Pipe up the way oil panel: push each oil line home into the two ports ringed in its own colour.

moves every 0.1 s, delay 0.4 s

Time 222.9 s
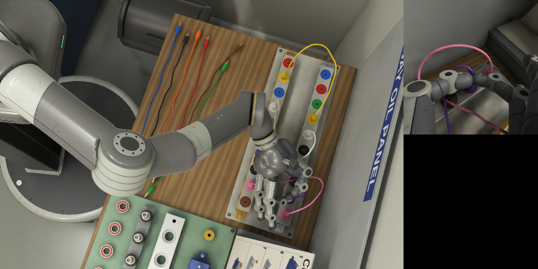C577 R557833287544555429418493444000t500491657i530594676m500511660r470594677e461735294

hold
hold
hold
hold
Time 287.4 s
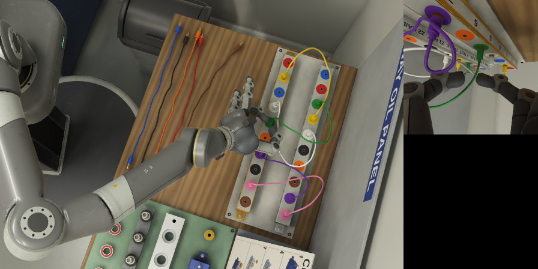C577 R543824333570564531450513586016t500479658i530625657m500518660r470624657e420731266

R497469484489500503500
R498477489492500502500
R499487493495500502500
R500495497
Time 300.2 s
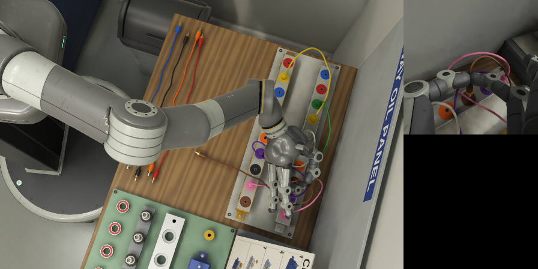C577 R565829295548555432424486436000t500487658i530594677m500507661r470602674e467726306

R500503497
R500505497
R500505499
R500503501
R499502501
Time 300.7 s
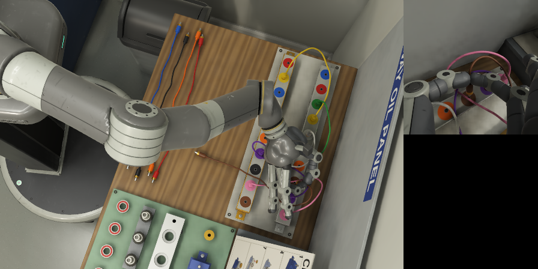C577 R565830294548555432424486436000t500487658i530594677m500507661r470602674e467726306

R499501503
R499500505
R499499507
R498500507
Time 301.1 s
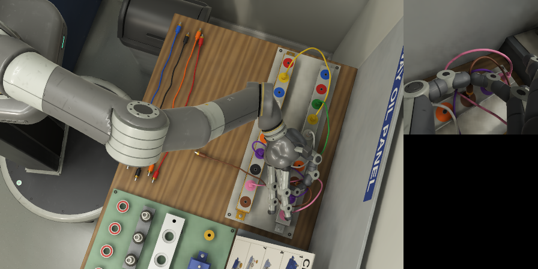C577 R565832294548555432424486436000t500487658i530594677m500507661r470602674e468727306

R499500504
hold
R500499498
R501499495
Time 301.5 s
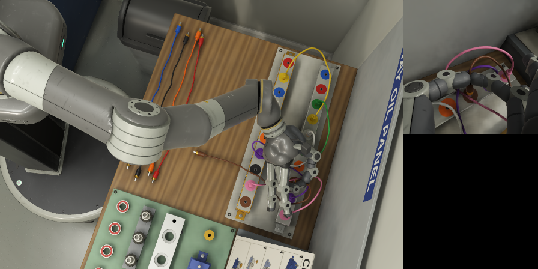C577 R564832296548555432424486436000t500487658i530594677m500507661r470602674e468727307

R501499495e497501495
R500500497
R500500499
hold
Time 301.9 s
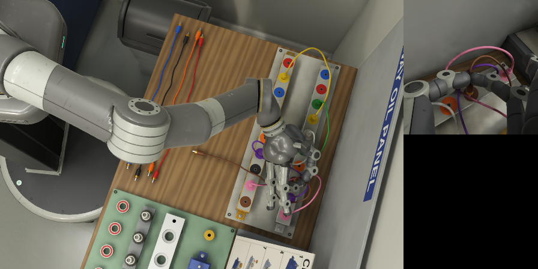C577 R565831295548555432424486436000t500487658i530594677m500508661r470602674e468727307

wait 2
R501500498
R501500496
R501501496
R500502499
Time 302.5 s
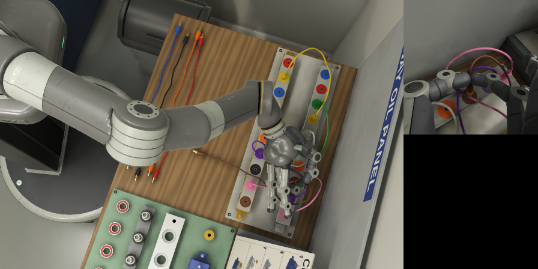C577 R565831295548555432424486436000t500487658i530594677m500508661r470602674e468727306

R500502502
R499500504
R498500506
R498500508
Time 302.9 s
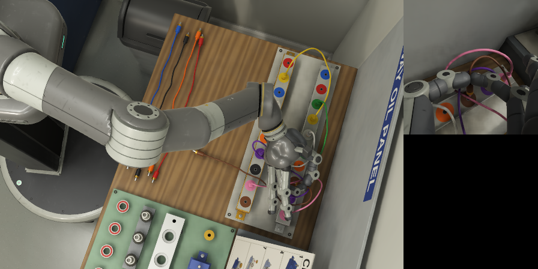C577 R565832294548555432424486436000t500487658i530594677m500508661r470602674e468728306

R498500509
R498500508
R498499508
R498499507
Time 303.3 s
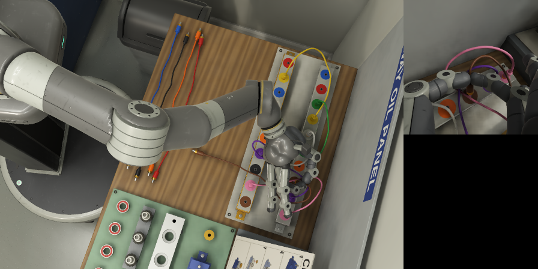C577 R565832296548555432424486436000t500487658i530594677m500508661r470602674e468728307

R499500506
R500500504
hold
hold
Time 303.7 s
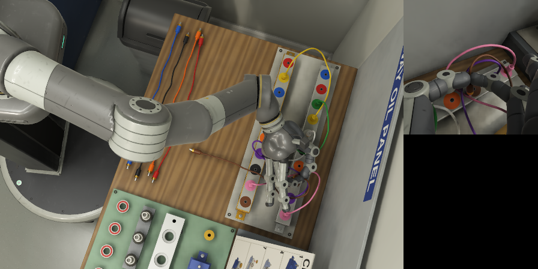C577 R564832300548555432424486436000t500487658i530594677m500508661r470602674e469727308

hold
R501499496
R502499491e497502494
R502499488
R502499489
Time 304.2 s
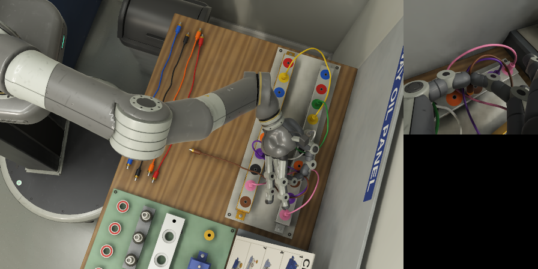C577 R564832300548555432424486436000t500487658i530594677m500508661r470602674e469727309

R501499492
R501500495
R501500497
R500500499
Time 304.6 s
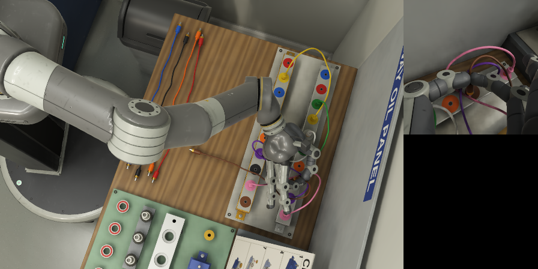C577 R565832296548555432424486436000t500487658i530594677m500508661r470602674e468727307

hold
hold
R500501500
R500502501
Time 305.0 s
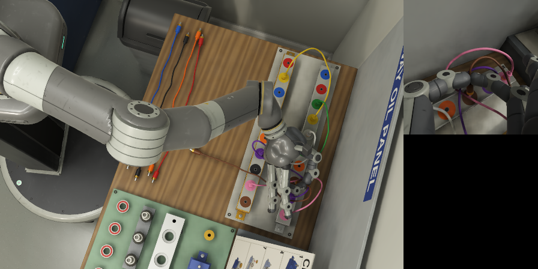C577 R565832295548555432424486436000t500488658i530594677m500508661r470602674e468727306

R500503501
R500503500
R498501501
R495499503
R494499504i500501500m500490494
R494499504t500506497m500488493
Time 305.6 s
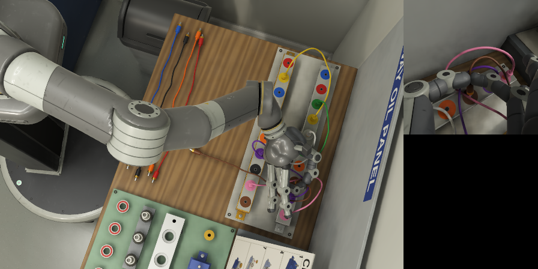C577 R565833295548555432424486436000t500488658i530594677m500508661r470602674e468728306

R493500504t500507496m500487492
R493500504t500508496m500486491
R493501504t500509495m500484490
R493501503m500484489
